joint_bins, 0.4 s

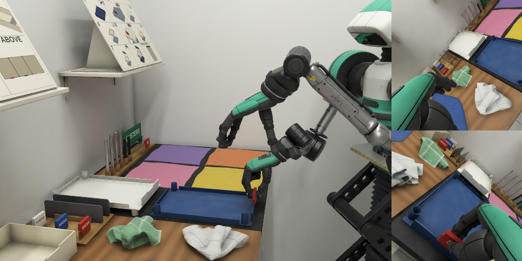R joints 31 5 -54 106 -16 -98 62, 464 26 64, 11 -2 -99, 97 -23 12, 2, tips 15 37 124, 21 55 125, 6 53 125, -10 43 56, -22 42 51. L joints 61 45 -18 90 72 -96 -17, 554 288 299, -1 -1 -100, -76 64 0, 96, tips 15 12 123, 21 -106 124, 4 -106 125, -13 -107 122, -28 -104 102. Torso joints 268. Base. Camera 788 1126 556, -12 -96 -25, -99 13 0

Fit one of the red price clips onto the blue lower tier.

126 129 128 126 128 132 129 0 128 128 128 128 128 128 128 128 128 128 128 128 128 128 128 128 128 128 128 128 128 128 255 128 128 128 128 128 128 128 128 128 128 128 128 128 128 128 128 128 128 128
